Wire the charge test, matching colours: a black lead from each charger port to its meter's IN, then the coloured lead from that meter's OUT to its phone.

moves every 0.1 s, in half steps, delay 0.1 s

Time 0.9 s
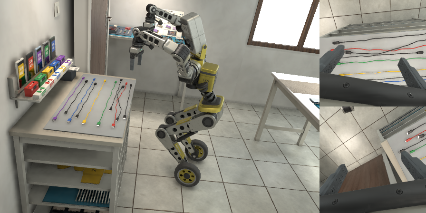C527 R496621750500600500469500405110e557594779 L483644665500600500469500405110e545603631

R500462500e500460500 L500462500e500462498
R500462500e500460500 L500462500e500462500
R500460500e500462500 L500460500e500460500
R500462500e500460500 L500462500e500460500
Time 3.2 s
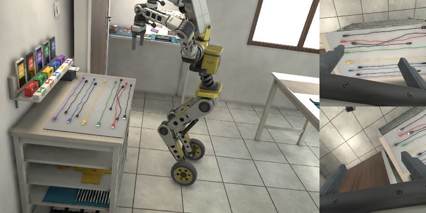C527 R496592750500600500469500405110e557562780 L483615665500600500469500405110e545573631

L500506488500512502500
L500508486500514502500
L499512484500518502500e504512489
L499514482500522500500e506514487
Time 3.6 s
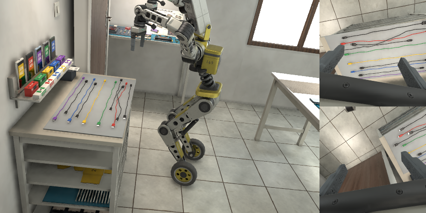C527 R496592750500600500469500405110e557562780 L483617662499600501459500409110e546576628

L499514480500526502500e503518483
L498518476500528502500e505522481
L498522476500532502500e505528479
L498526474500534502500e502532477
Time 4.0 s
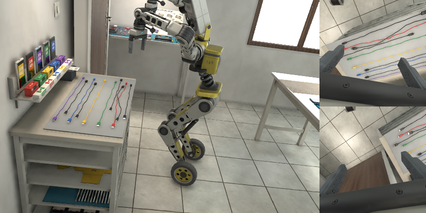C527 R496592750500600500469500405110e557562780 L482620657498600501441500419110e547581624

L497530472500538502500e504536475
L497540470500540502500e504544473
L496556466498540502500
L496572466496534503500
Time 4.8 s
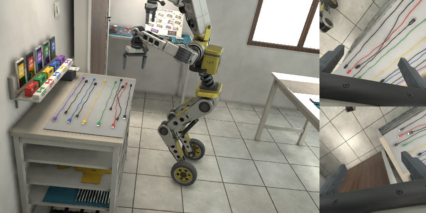C527 R496592750500600500469500405110e557562780 L481645646497600501412497452110e546605613

L485588533492510501500e464576500
L480582550493516505500e461578511
L471570568494518513500e454568516
L460558586498518525500e457548520
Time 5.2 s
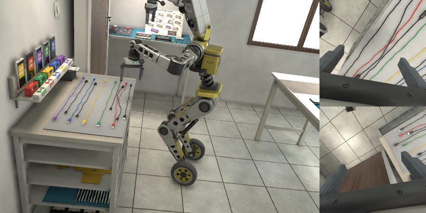C527 R496592750500600500469500405110e557562780 L478664652495600496408494460110e538622613

L446540599508516537500e467528518
L442522601520514545500e482516511
L448506598528514546500e494502503
L460492596534514543500e498488500
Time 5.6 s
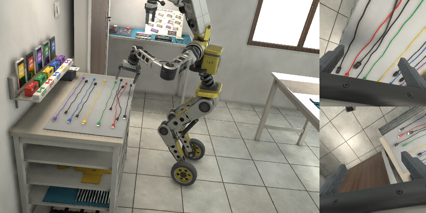C527 R496592750500600500469500405110e557562780 L467674673470595503409472471110e531630617

L470482596537516540500e504490497
L479470601539520538500e502496498
L484458608541526540500e494496503
L485438616540534544500e487498506
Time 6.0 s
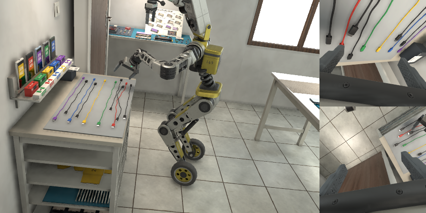C527 R496592750500600500469500405110e557562780 L459670698443574536418450472110e529629618

L489416624537542552500e476502514
L496398631534548559500e465506522
L517388633529556564500e458506529
L543390631524562569500e453502536
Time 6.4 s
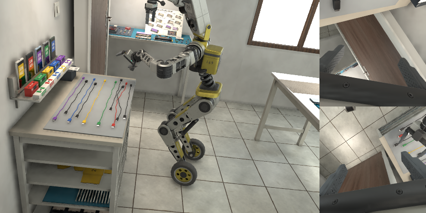C527 R496592750500600500469500405110e557562780 L458650727440534572436426481110e522630623

L572402622520566570500e454498538
L598422611513570565500
L619448593505572562500
L632476575498574561500e459484546
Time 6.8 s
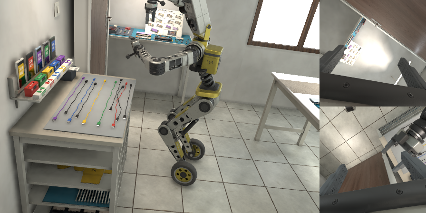C527 R496592750500600500469500405110e557562780 L476631753477501597474403495110e511628633

L635504554492574560500
L632532534485574557500
L620554512479572554500
L604572490472568551500e473470543
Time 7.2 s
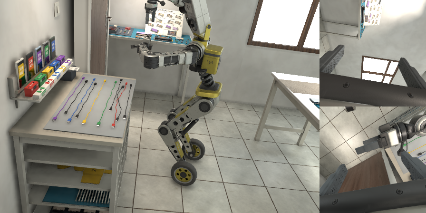C527 R496592750500600500469500405110e557562780 L505634764531511594520402505110e503622643

L580584472466564550500
L558590458462560549500
L533590446459556548500
L509586436457550546500
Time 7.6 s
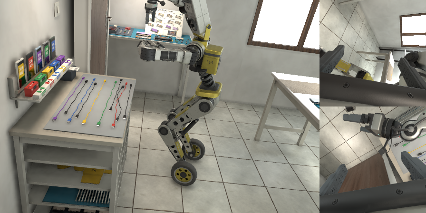C527 R496592750500600500469500405110e557562780 L521650758557545568554416509110e500616650

L488576429455544544500e490466538
L471564426454540542500
L459550426456534540500
L449536430458530538500
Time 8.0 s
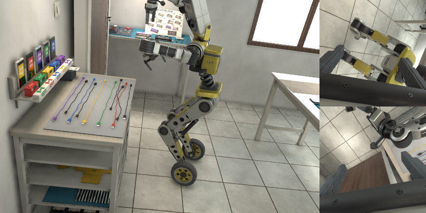C527 R496592750500600500469500405110e557562780 L518669741551583521584447509110e497606660

L444524432458526538500
L441512439461520535500
L442502445465516532500e502476522
L447494450468514528500e501480520
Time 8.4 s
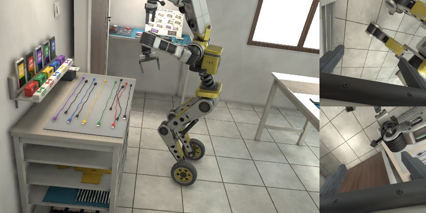C527 R496592750500600500469500405110e557562780 L505673726527595487596474504110e498599665

L452490459472512525500e503478520
L458488467475508522500e503482518
L465486472479506520500e502486514
L472486478484506515500
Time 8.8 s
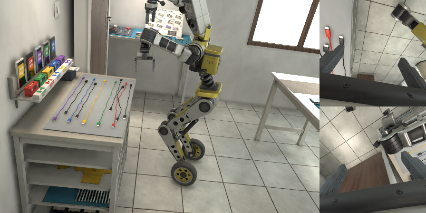C527 R496592750500600500469500405110e557562780 L495671717507594466600493500110e498595669

L481490485488504510500
L488492490491502508500
L493496495
hold
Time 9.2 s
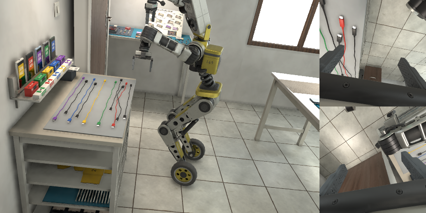C527 R496592750500600500469500405110e557562780 L491668714499591458600500498110e499594670

hold
hold
R498502502500502500500
R494510515502508498500
R490522536506518497500e490506522
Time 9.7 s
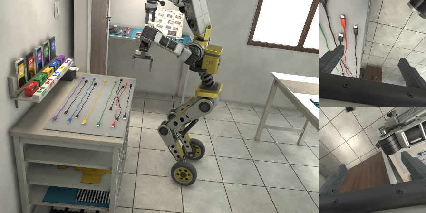C527 R496593752500600500467501406110e557562781 L491669714499591458600500498110e499594670

R484540562509528494500e485508541
R480558585513538494500e481512556
R479574603517548493500e479518568
R481590617521554494500e477528581
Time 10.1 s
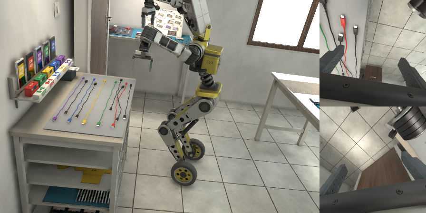C527 R492605769507599509442511420110e553565793 L491669714499591458600500498110e499594670

R487602626524554498500e479536591
R495612627527554502500e482546596
R503618625529552505500e486554598
R510620618528548511500e494560596
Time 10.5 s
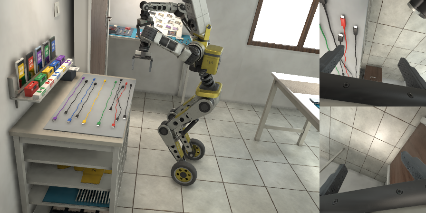C527 R490627794513597522417523449110e550572808 L491669714499591458600500498110e499594670

R516618605527544516500e504564593
R519610590524540520500e508566584
R521598576520534523500e515564577
R523584561514528524500e519558566
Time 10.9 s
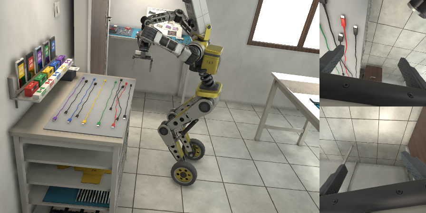C527 R494652816511593536403518482110e550586829 L491669714499591458600500498110e499594670

R520570545510524523500e521550553
R518554531507518519500e519542539
R514538522504514513500e517530528
R508522513502508510500e511518516
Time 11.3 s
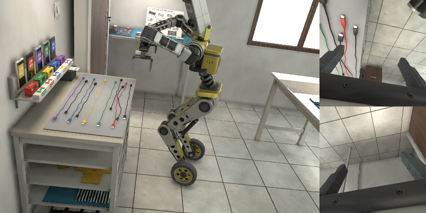C527 R498667825503591542400503500110e554598841 L491669714499591458600500498110e499594670

R503510506
hold
hold
hold
B500500502
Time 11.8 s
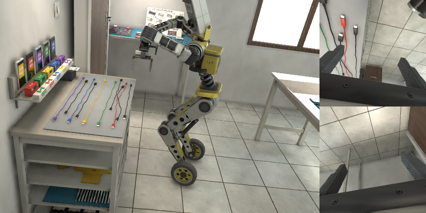C527 R499669827501591542400500502110e556600843 L491669714499591458600500498110e499594670

B500500508
B500500515
B500500522
R500500498 B500500529
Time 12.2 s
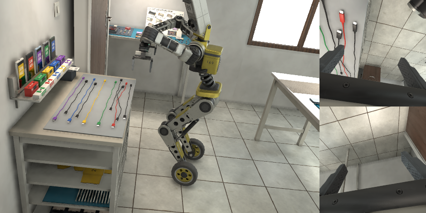C527 R495669822499591542400500498110e551600841 L492669710501591458600500502110e501594666

B500500536
L500500498 B500500542
B500500548
R500500498 B500500553
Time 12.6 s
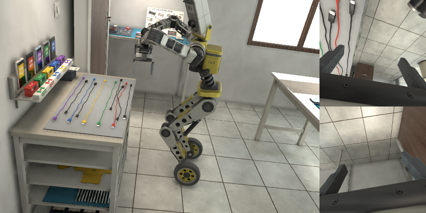C527 R484669809494591542401500485110e537600835 L495669697506591458599500515110e510594655

B500500559
B500500564
L502500500 B500500568
B500500571
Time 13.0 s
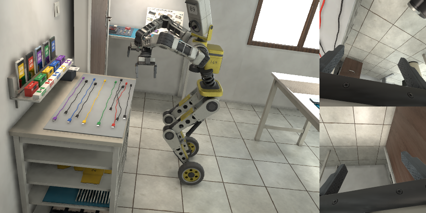C527 R471669785486591540406500466110e518600821 L504669678514591460594500534110e527594639

B500500575
B500500578
R500500498 B500500579
B500500581
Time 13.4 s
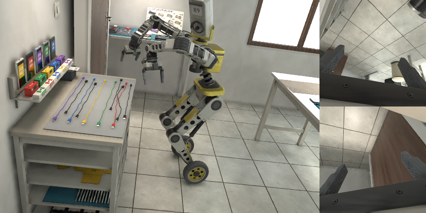C527 R462669754477591535417500445110e499600800 L519669658523591465584500555110e551594626

B500500582
B500500582
B500500582
B500500581
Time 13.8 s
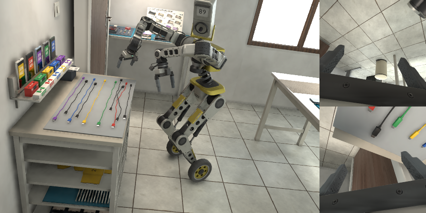C527 R461669720469591528433500426110e485600774 L540669641531591472567500574110e579594618

B500500579
B500500577
B500500575
B500500571
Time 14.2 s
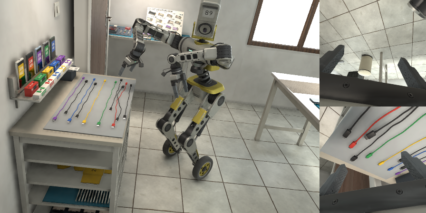C527 R467669688463591520453500412110e478600746 L564669630537591480547500588110e607594617

B500500567
R498498500 B500500563
B500500558
B500500552
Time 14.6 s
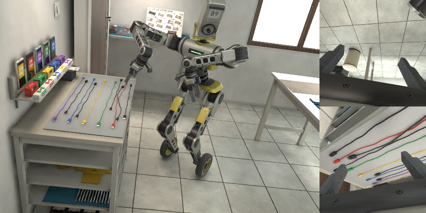C527 R477668666460591513469500405110e477600728 L582669626540591487531500595110e624594620

R500500502 B500500547
B500500541
B500500534
R498502500 B500500528
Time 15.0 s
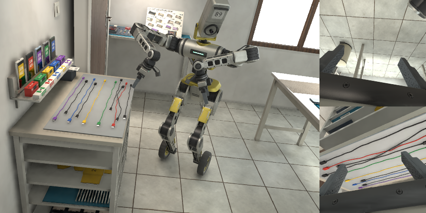C527 R488668649458591507484500401110e479600708 L598669626542591493516500599110e643594627

L498500500 B500500521
B500500514
R498500502 L498500498 B500500507
B503500502
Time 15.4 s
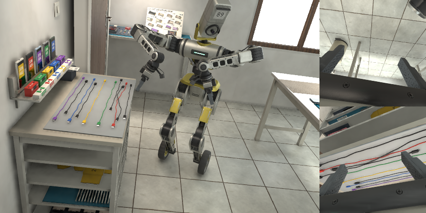C527 R492669645458591505489500401110e480600703 L603669626542591495512500599110e647594629

B509500500
B518500499
B528500500
B537500500
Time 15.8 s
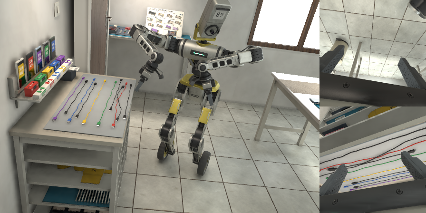C527 R489668638458591505489500401110e477600696 L600668619542591495512500599110e644594623

B545500500
B552500500
B557500500
B561500500
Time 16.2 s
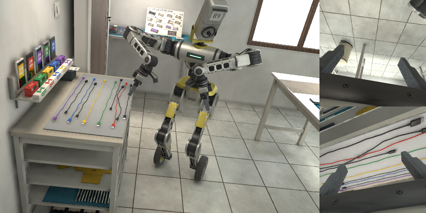C527 R480669618458591505489500401110e468600676 L591669598542591495512500599110e635594602

B564500500
L500500500 B567500500
B568500500
B567500500
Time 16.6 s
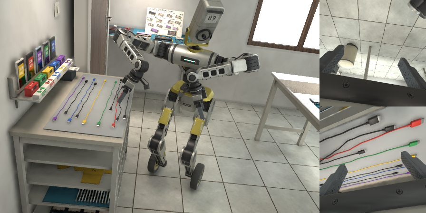C527 R468669590458591505489500401110e457600649 L579669571542591495512500599110e623594575

B565500500
B562500500
B558500500
B553500500
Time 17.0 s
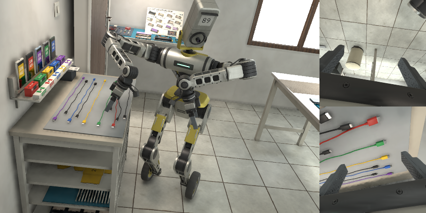C527 R457669565458591505489500401110e445600623 L568669546542591495512500599110e612594549

B546500500
B539500500
B531500500
B522500500
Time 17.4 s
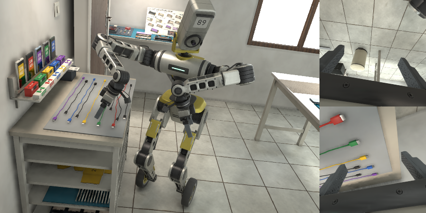C527 R450669548458591505489500401110e438600606 L560669529542591495512500599110e605594533

B512500500
hold
B500500495
B500500489
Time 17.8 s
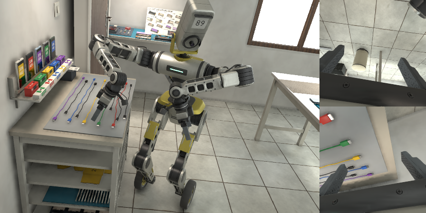C527 R448668546458591505488500401110e437600604 L559669527542591495512500599110e603594530

B500500482
B500500475
R498498502500502500500 B501500467
L498500500 B501500461
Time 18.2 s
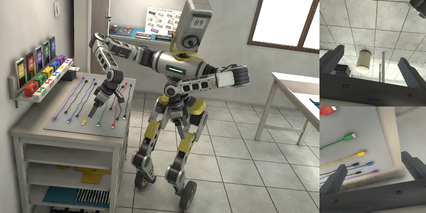C527 R442668554459591508480500402110e435600613 L551669526541591492520500598110e596594526

B500500456
B500500450
B500500444
B500500439
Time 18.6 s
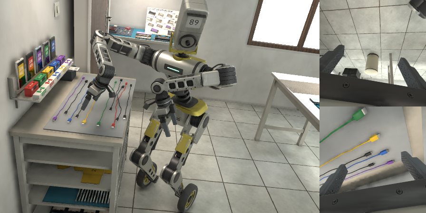C527 R432668569460591514467500406110e434600626 L537669527540591486532500595110e584594522

B500500435
R500500502 B500500431
L498500500 B500500427
B500500424
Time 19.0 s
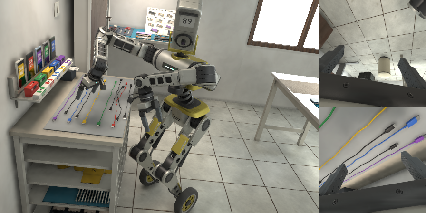C527 R421668599465591523446500416110e436600656 L512669534536591477553500585110e554594518

B500500422
R500500500 B500500420
B500500418
B500500418
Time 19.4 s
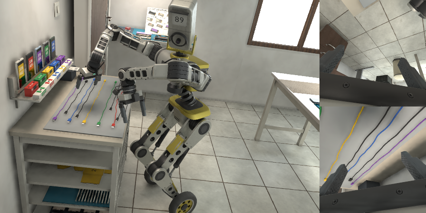C527 R417668633471591531427500432110e445600684 L489669547529591469573500569110e526594521

B500500418
B500500418
B500500419
B500500421
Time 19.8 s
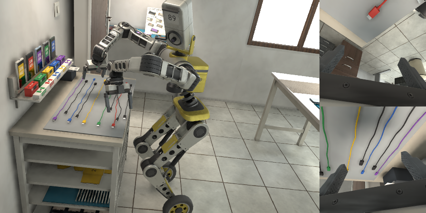C527 R421668667480591537412500452110e462600710 L470669565520591463588500548110e499594531

B500500423
B500500426
B500500430
B500500434
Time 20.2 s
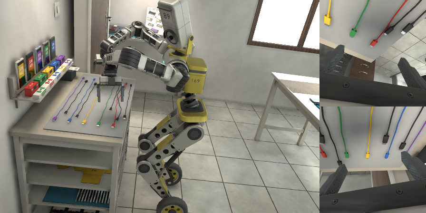C527 R431668693488591540404500471110e477600724 L458669583512591460596500529110e482594542

B500500438
B500500442
B500500447
B500500454
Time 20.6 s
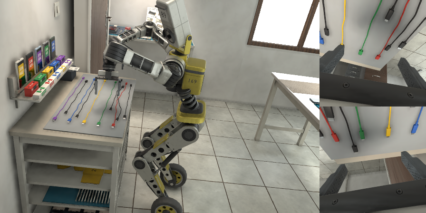C527 R446668716496591542400500491110e501600739 L450669604504591458600500509110e463594561

R500500498 L500500498 B500500460
B500500466
B500500472
R498500500 B500500479
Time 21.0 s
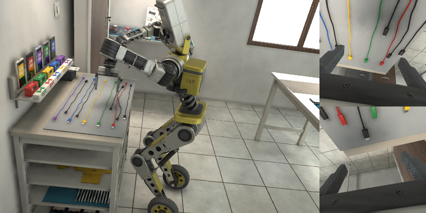C527 R455668726501591542400500501110e510600743 L448669614500591458600500499110e457594569

B500500486
R498500498 L502500498 B500500493
hold
hold
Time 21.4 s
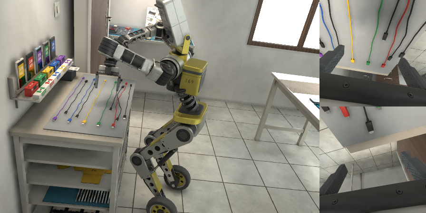C527 R458669730502591542400500505110e515600745 L447669618498591458600500495110e454594573

hold
R500502500500500500464 L500502500500500500462
R494514501 L504514499
R488530502500498500460 L508530497500498500460
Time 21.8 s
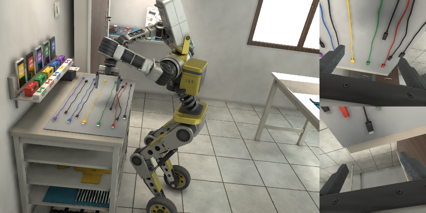C527 R458670730502591542400500505075e515601745 L448670617498591458600500495077e454594573

R482550503500496500460 L513550496500496500460
R476562504500496500460 L517562495500496500460
R480554503500496500500 L515554495500498500483
R486538502 L510536496
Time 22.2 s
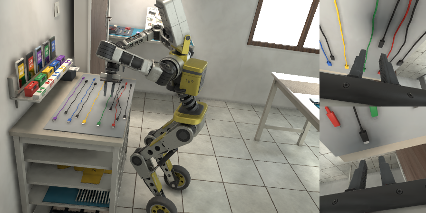C527 R453681730501591542400500502025e510607743 L451681616499591458600500498021e451600575

R494518501 L506518497
L502506500
hold
R500500500
R500502498 L502500498
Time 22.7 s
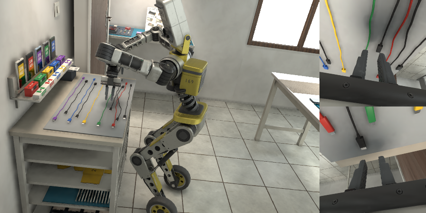C527 R452684730501591542400500502025e509608743 L451684616499591458600500498021e451601575

R507508493 L507508491500496498500
R513516484 L511516484
R519528479 L518528477502494500500
R520536476 L522534474502494500500
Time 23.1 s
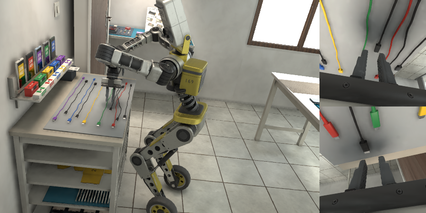C527 R455687727501591542400500502025e509609743 L454687613501591458600500501021e451603572

R513534484 L513534482500496500500
R505530495 L505530493
R500522500 L502522498e497506509
R500514500 L500514500
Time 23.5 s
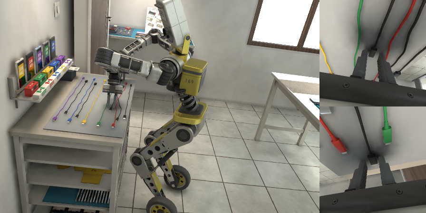C527 R457694725501591542400500502025e508613742 L456694610502591458600500503021e450606572

R500508500 L500508500
R500506500 L500506500
hold
hold
R500506500500498500475 L498504500500500500479
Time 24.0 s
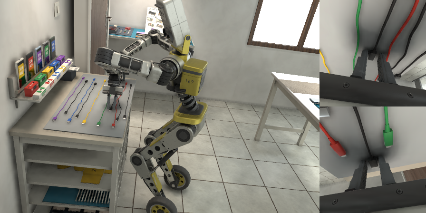C527 R457695725501591542400500502025e507613742 L456695610501591458600500503021e450606573

hold
hold
hold
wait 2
R500496498498502500500 L498494502
